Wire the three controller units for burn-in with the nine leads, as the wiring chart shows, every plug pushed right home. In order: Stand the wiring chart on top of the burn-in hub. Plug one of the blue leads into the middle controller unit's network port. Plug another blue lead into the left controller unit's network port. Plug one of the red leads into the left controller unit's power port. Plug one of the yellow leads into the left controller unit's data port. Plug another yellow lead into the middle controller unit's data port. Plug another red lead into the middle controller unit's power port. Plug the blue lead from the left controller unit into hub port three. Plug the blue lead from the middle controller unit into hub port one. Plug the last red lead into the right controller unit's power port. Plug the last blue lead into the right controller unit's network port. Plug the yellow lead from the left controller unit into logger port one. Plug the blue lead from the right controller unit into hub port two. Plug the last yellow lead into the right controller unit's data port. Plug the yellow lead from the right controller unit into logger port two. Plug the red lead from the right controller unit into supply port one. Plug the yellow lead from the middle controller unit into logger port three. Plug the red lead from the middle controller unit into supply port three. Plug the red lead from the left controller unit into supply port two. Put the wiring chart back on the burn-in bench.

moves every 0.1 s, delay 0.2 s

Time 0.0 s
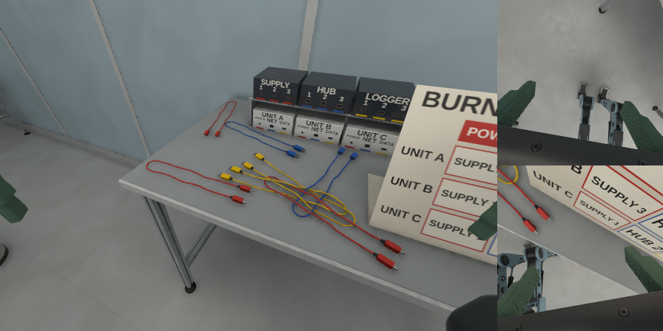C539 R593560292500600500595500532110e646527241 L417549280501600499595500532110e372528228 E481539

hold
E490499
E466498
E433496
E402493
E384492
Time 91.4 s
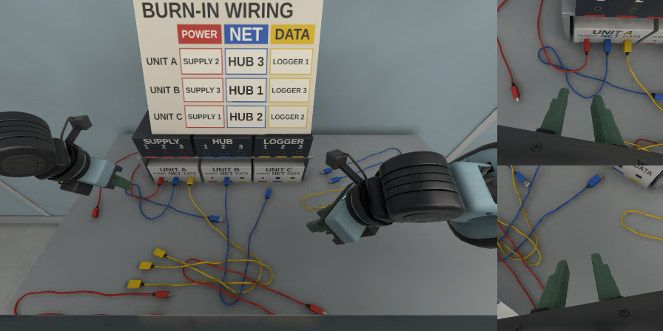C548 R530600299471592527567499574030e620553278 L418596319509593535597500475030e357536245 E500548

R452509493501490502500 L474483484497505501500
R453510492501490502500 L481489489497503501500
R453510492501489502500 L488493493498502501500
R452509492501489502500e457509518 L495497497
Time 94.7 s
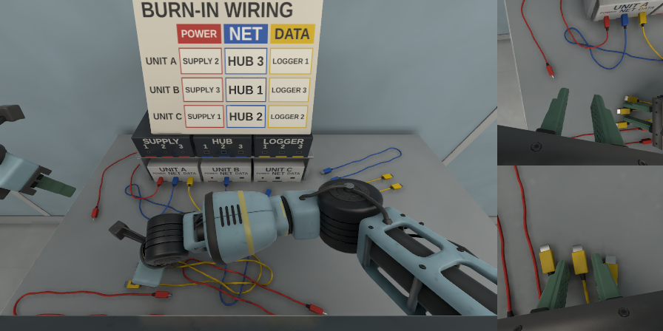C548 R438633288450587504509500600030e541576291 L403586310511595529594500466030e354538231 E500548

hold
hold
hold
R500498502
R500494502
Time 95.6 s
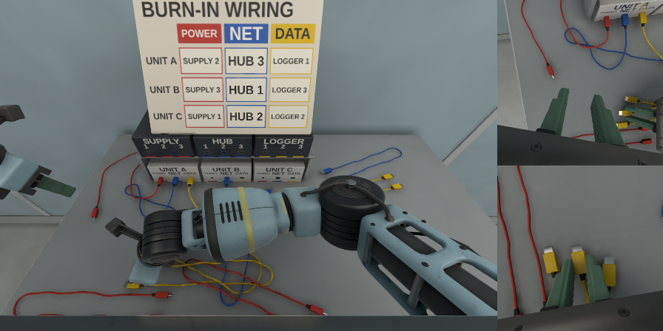C548 R438627288450587506511500599016e541573292 L403586310511595529594500466030e354538231 E500548

R513473522500514500500
R517474530500519500500
R520474534500521500500
R522475536500522500500
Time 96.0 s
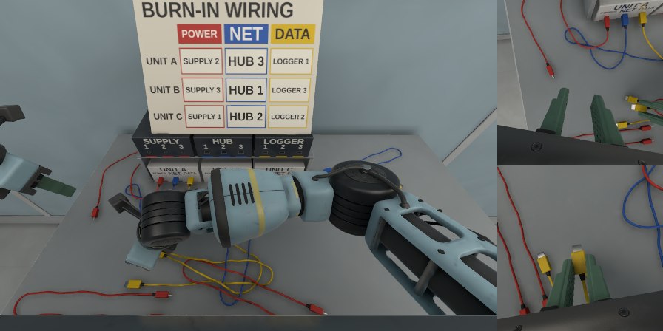C548 R444615298453587516531500595016e546568296 L403586310511595529594500466030e354538231 E500548

R525479535500523500500e515488506
R528484533500523500500e516490505
R532491529500523500500e519496504
R537499526500523500500e522500502
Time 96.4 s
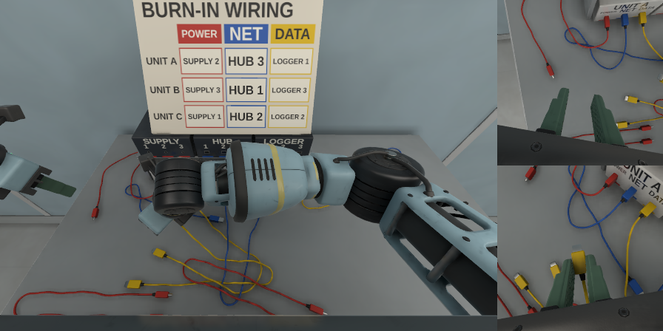C548 R455606313461587531562500579016e552563298 L403586310511595529594500466030e354538231 E500548

R541504525500522500500e525503500
R542506523500522500500e525504499
R541511522500523500500e523507498
R538514521501523500500e519509497
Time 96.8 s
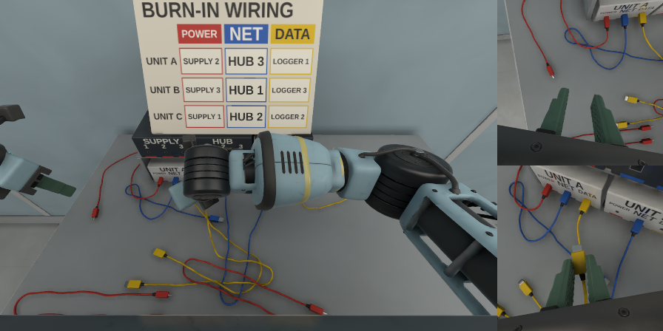C548 R473607324474587542585500553016e563564299 L403586310511595529594500466030e354538231 E500548

R534521519501522500500e514512495
R530528517500521500500e510516494
R524530516500519500500e504516494
R517529516500517500500e499515494
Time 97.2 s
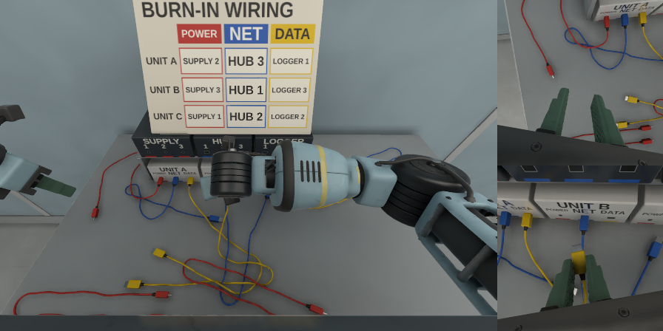C548 R490617333491587549598500517016e570569297 L403586310511595529594500466030e354538231 E500548

R509523515500512500500e495510496
R504517513500507500500
R502510510500504500500
R501505506
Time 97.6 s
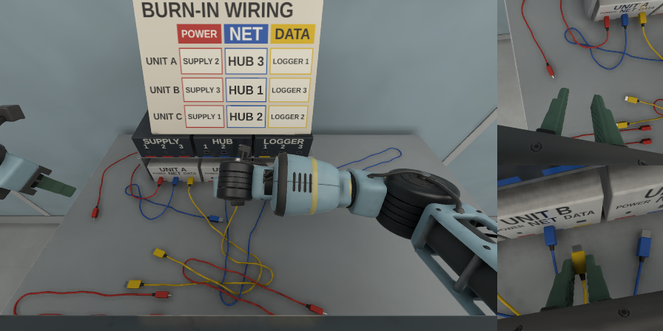C548 R494626339500587550600500502016e568574295 L403586310511595529594500466030e354538231 E500548

hold
R500500501
hold
hold
R500500501
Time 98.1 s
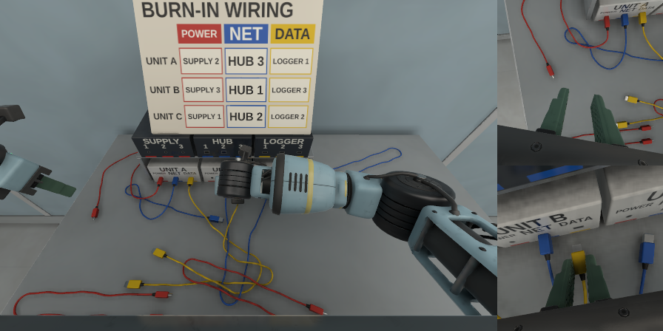C548 R494628340500587550600500500016e568575295 L403586310511595529594500466030e354538231 E500548

R501501503500501500500
R502501506
R503502508
R503502509
R502501510
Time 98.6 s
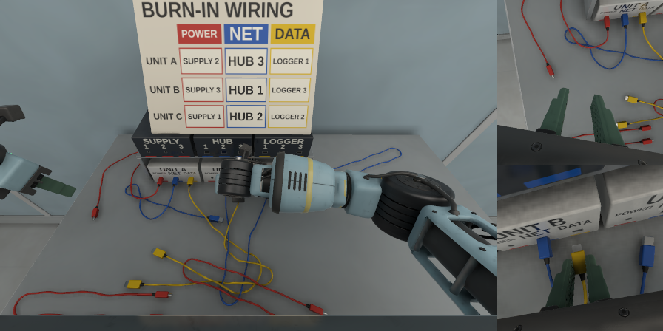C548 R495628342501587550600500499016e568574295 L403586310511595529594500466030e354538231 E500548

R501500509
R501500509500500499500
R500500509
R500500510
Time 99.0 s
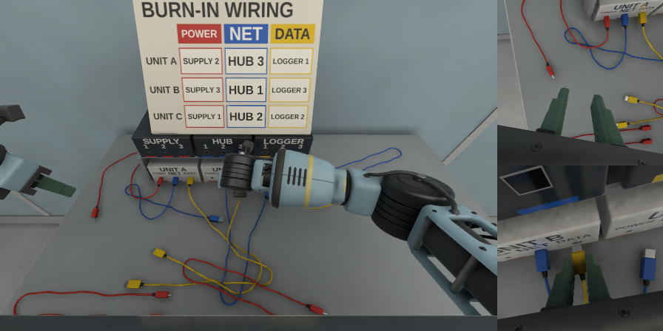C548 R496629346501587550600500499016e567574295 L403586310511595529594500466030e354538231 E500548

R500500512
R500500513
R500500511
R500500511
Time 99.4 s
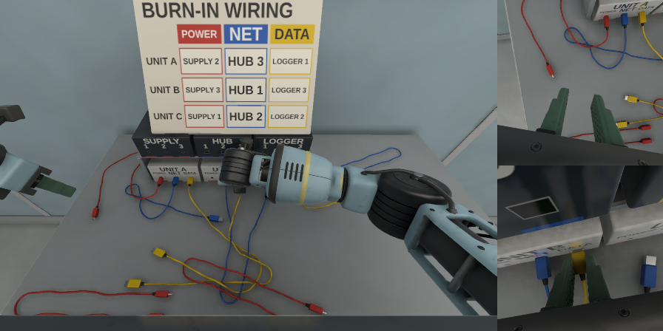C548 R495629349501588548600499499016e565574296 L403586310511595529594500466030e354538231 E500548

hold
hold
R500500507
R500500503
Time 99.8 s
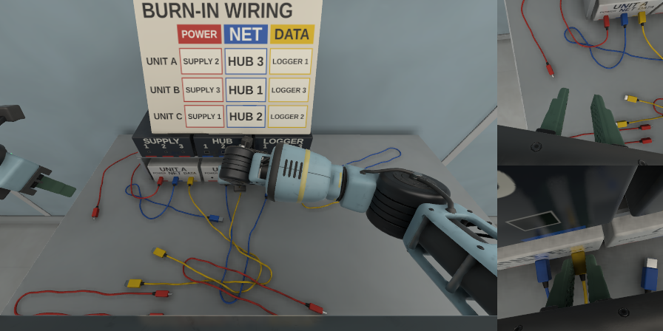C548 R495629349501588547600499499016e565574296 L403586310511595529594500466030e353538232 E500548

hold
R500499503501500501515
R500499503501500501514
R500500502
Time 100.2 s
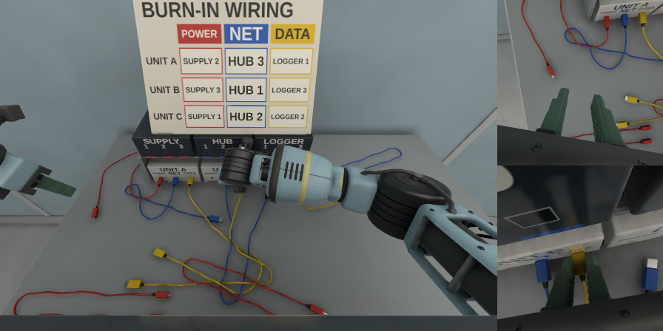C548 R496629349501587549600499499016e566574295 L403586310511595529594500466030e354538231 E500548

hold
hold
hold
hold
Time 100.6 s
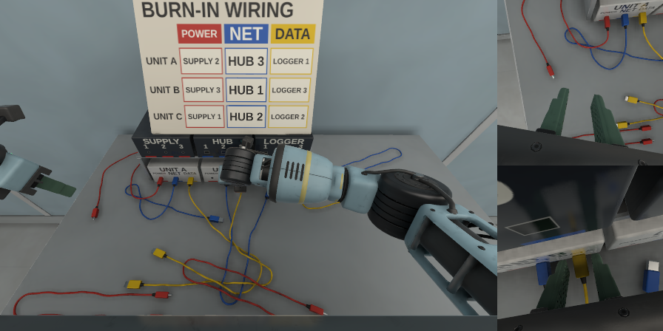C548 R496629349501587549600500499030e566574295 L403586310511595529594500466030e354538231 E500548

R500497498 L503503497501503500495
R500492494e503494503 L507506493502507499500
R502485490 L513511487503512498500
R505480486499499499500 L518516481505517497500
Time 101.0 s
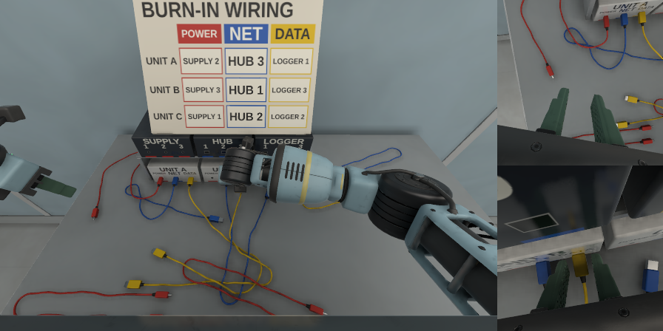C548 R496627348501587549600500499030e567573295 L405588308513595530592500461025e353539229 E500548

R512477483499498499500 L523520476506521496500
R522478483498497500500 L526523473506524495500
R533482483497497500500 L528524472506525494500
R542485484497496499500e545489492 L528524472506525493500
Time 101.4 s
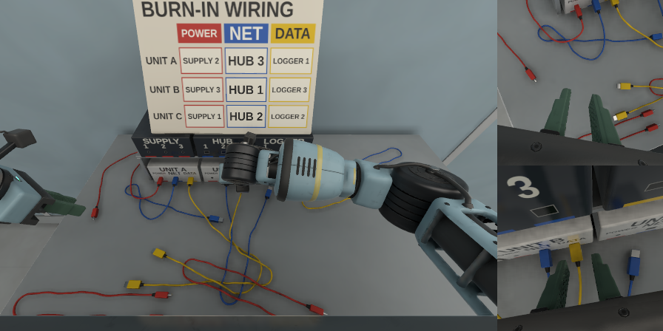C548 R499618342500587549600499502030e575569296 L413595300525592531579500439025e353543220 E500548

R546486485497496499500e548488489 L527524472505525493500e501506486
R547486485497496500500e549488485 L527524472504526493500e500505493
R547487485497495500500 L527524472503526492500
R548486486497495499500 L527524472503525492500
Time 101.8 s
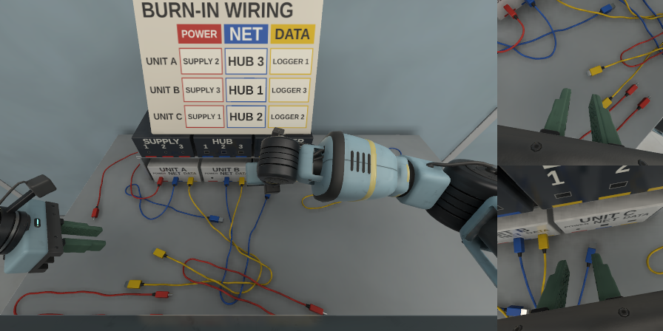C548 R518611335498589545600499508030e596565291 L425606287545585526550500413025e353545215 E500548

R548487485496496499500 L526524474502524492500
R548486485496496499500 L524525477501522493500
R547486485497495499500 L520523483501517494500
R547486485497495499500e540482464 L516519489501512496500
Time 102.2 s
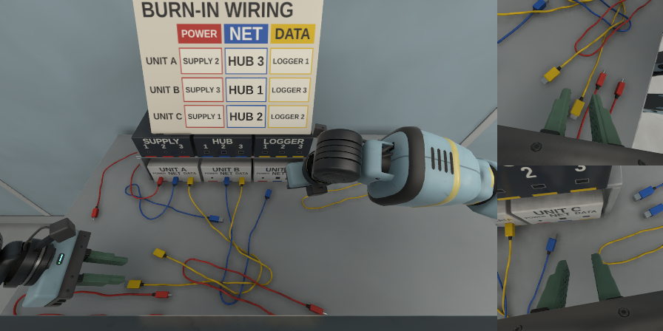C548 R539605328495591541599499515030e616560280 L437616276562578508514499401025e353545222 E500548

R548486485497496499500e537480461 L511513494500507498500
R547486486497496500500 L506508498500503499500
R547487485497495500500 Le502504503
R547487485497495499500 L501500500
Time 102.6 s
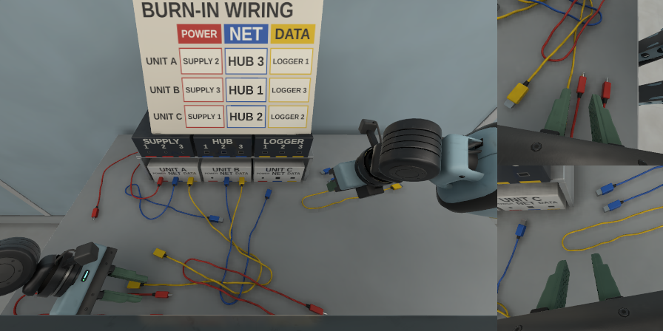C548 R562598321492593537597499523030e632552262 L444624271567574499498500400025e354546231 E500548

R547486485497496499500
R546486485497496499500 L500500500500500500500
R543487487497496499500
R537489489498497500500 L500500500
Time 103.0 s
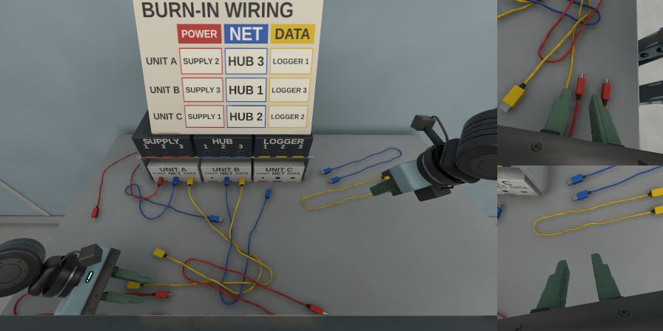C548 R581592314491594533596499529030e642545242 L444624271567574499498500400025e354546231 E500548

R526492492498498500500
R516496495
R508498498499499499500
hold
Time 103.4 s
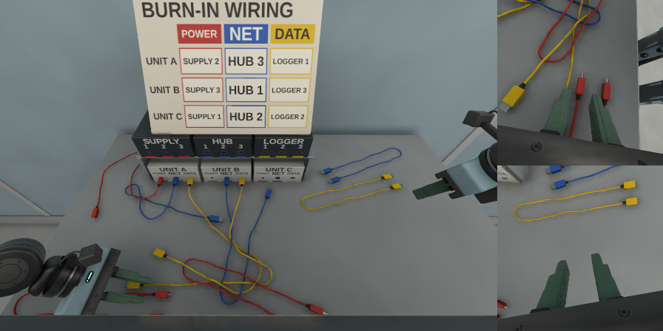C548 R594587310489595530594500534030e645542231 L444624271567574499498500400025e354546231 E500548

R500500500500500500500
hold
L500500500500500500496
L502503500
L505506499
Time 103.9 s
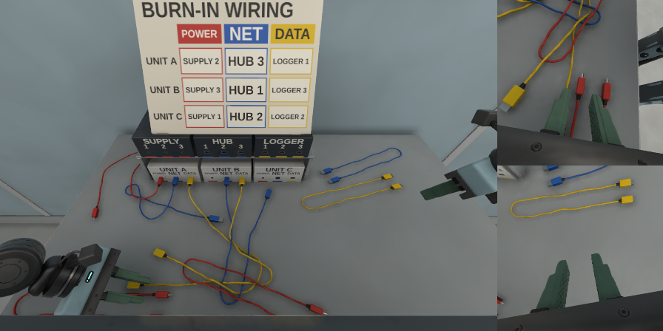C548 R596587309490595529594500534030e645542231 L444624271567574499498500400022e354546231 E500548

L508510498500499500500
L510514498
L511514499500499500500
L510511499e504508512
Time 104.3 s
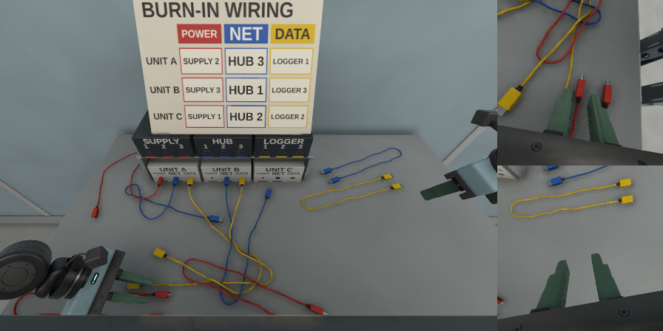C548 R596587309490595529594500534030e645542231 L446628271567574499499500400021e355548236 E500548

L507508500
L504505500
hold
hold
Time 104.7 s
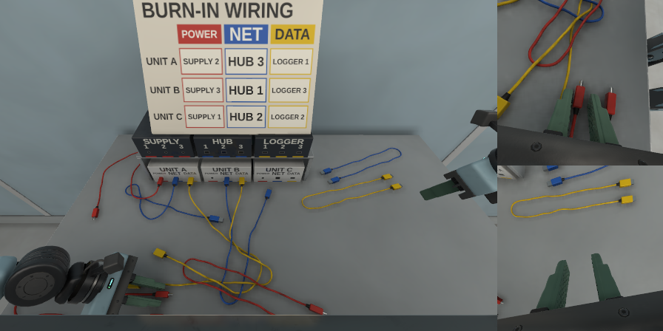C548 R596587309490595529594500534030e645542231 L450632271567574499499500400020e356551240 E500548

hold
L501502500500500500479
hold
hold
hold
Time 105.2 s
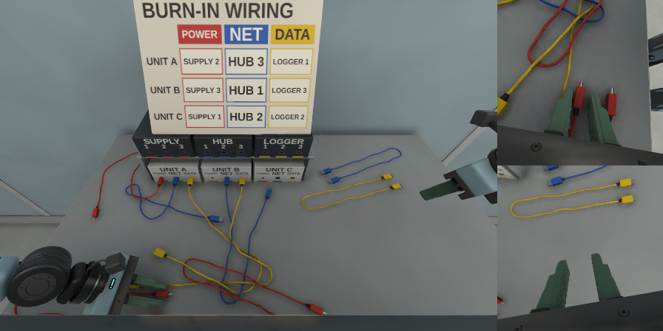C548 R596587309490595529594500534030e645542231 L450632271567574500500500400011e356551240 E500548

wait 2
L501498501
L501495501
L500488500
L499481500
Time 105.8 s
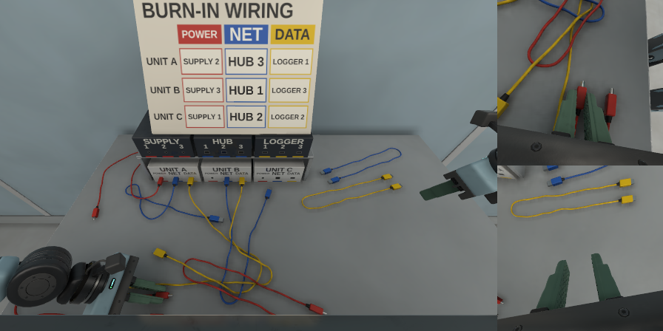C548 R596587309490595529594500534030e645542231 L451632271567574500500500400011e356550240 E500548

L499476503
L500473509
L500473517500499500500
L500475526500498500500
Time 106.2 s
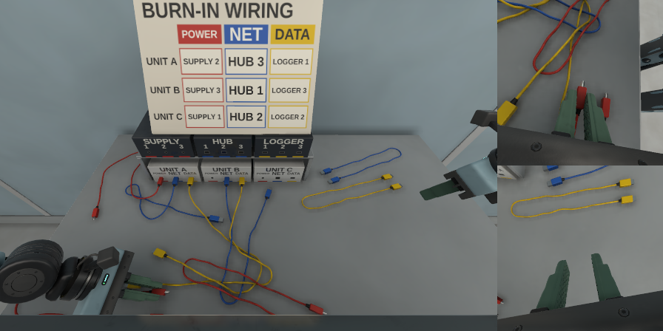C548 R596587309490595529594500534030e645542231 L450621273567574500500500400011e355547236 E500548

L500478534500496500500
L501481540500495500500
L502484543500492500500
L503486544500489500500e507493523
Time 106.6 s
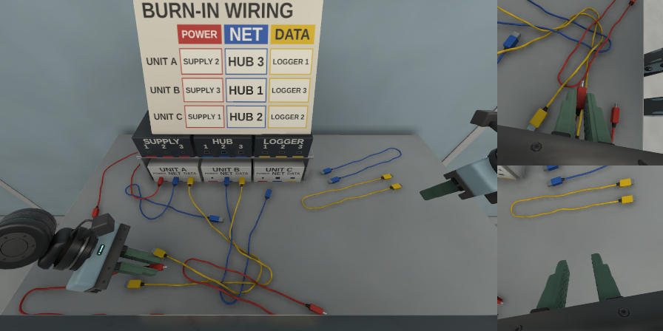C548 R596587309490595529594500534030e645542231 L450611287567575503505500400011e356545241 E500548

L507489543500486500500
L511493542501483500500
L515498539501480500500
L518502536500479500500
